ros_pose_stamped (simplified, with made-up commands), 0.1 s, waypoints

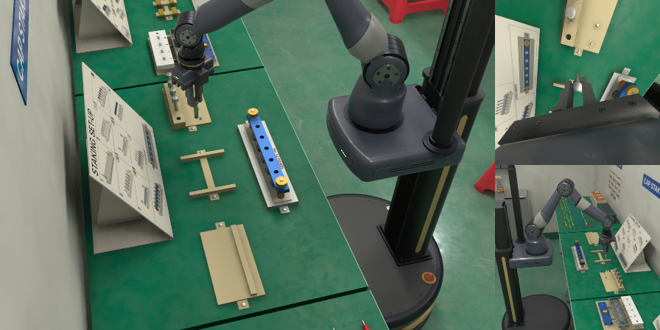R 530 -147 941, 1 -1 -100, -85 -53 0, 18. Base. Camera 698 1082 1925, -18 -68 -71, -97 25 0
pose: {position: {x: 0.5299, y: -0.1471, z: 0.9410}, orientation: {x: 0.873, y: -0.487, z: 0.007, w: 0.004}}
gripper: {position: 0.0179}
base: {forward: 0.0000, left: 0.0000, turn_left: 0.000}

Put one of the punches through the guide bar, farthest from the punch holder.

pose: {position: {x: 0.5072, y: -0.1090, z: 0.9410}, orientation: {x: 0.954, y: -0.299, z: 0.004, w: 0.005}}
gripper: {position: 0.0003}
base: {forward: 0.0005, left: -0.0006, turn_left: 0.001}
